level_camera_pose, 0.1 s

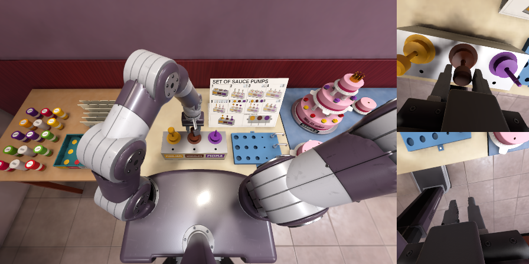R 412 567 133, 0 100 0, 100 0 0, 21. L -24 687 378, 1 100 0, 100 -1 1, 40. Base. Head 0 62. Camera 884, 0 88 47, 100 0 0
R603642283500600500600500500021 L494672344501600500600499501040 B500500500 E500500

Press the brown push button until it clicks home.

L494669344501600500600499501040
